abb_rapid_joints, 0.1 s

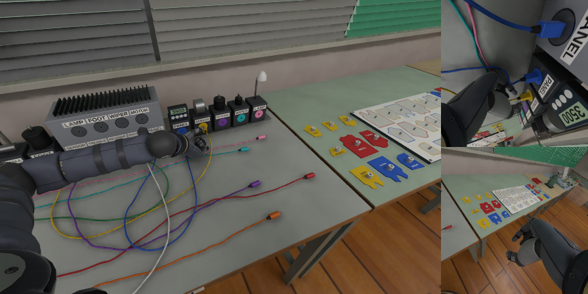R joints 87 86 -46 119 -92 93 -123, 430 -382 1090, 8 24 -97, 94 -34 -1, 13, tips 15 27 125, 15 67 126, 7 43 74, -10 40 66, -22 39 60. L joints 49 62 -62 113 -149 50 52, 625 281 853, 99 -16 -1, 0 -1 100, 10, tips 15 -30 124, 15 -65 125, 6 -44 75, -10 -41 66, -22 -39 59. Torso joints 578. Base. Head 20 43. Camera 129 28 1295, 69 25 -68, 34 -94 0
T_ROB_R: MoveAbsJ [87.0,86.1,-45.9,119.0,-92.0,93.3,-123.3], vmax, fine, tool0;
T_ROB_R: g_MoveTo 13.1;
T_ROB_R: Set_thumb [14.9,27.1,124.6];
T_ROB_R: Set_index [15.0,67.1,125.6];
T_ROB_R: Set_middle [6.7,43.3,74.0];
T_ROB_R: Set_ring [-9.8,40.1,66.1];
T_ROB_R: Set_little [-21.6,39.2,59.7];
T_ROB_L: MoveAbsJ [49.3,62.3,-62.4,113.0,-149.5,49.6,52.5], vmax, fine, tool0;
T_ROB_L: g_MoveTo 9.9;
T_ROB_L: Set_thumb [15.1,-29.5,124.2];
T_ROB_L: Set_index [15.4,-65.4,125.2];
T_ROB_L: Set_middle [6.5,-43.5,74.7];
T_ROB_L: Set_ring [-9.9,-40.5,66.0];
T_ROB_L: Set_little [-21.6,-39.4,59.3];
Set_torso [577.9];
Set_base [0.0,0.0,0.0];
Set_head [20.0,42.5];

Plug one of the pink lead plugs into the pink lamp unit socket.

T_ROB_R: MoveAbsJ [86.9,86.0,-46.0,118.8,-92.1,93.2,-123.4], vmax, fine, tool0;
T_ROB_R: g_MoveTo 13.0;
T_ROB_R: Set_thumb [15.0,27.7,123.9];
T_ROB_R: Set_index [14.8,66.3,125.3];
T_ROB_R: Set_middle [6.6,43.4,74.2];
T_ROB_R: Set_ring [-9.9,40.2,66.3];
T_ROB_R: Set_little [-21.4,39.2,59.7];
T_ROB_L: MoveAbsJ [52.0,63.8,-62.8,119.4,-147.8,55.5,48.1], vmax, fine, tool0;
T_ROB_L: g_MoveTo 13.5;
T_ROB_L: Set_thumb [15.2,-27.6,124.3];
T_ROB_L: Set_index [15.3,-67.0,125.3];
T_ROB_L: Set_middle [6.5,-43.4,74.7];
T_ROB_L: Set_little [-21.5,-39.0,59.4];
Set_base [0.2,0.0,0.0];
